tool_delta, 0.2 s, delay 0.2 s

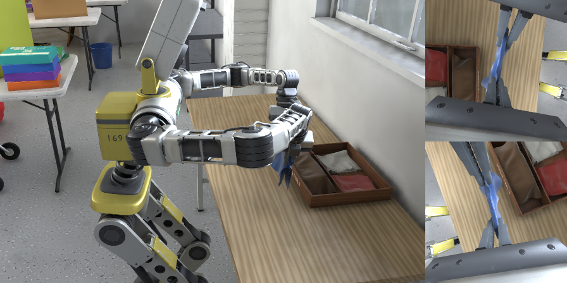R 241 678 1160, 0 92 39, 100 1 -2, 10. L 242 659 1251, 0 96 -28, -100 0 1, 3. Base. Camera 866, 0 47 89, 100 0 0

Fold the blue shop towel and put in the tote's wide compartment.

R501500500500500500496 L498499499500500500497 B564506609
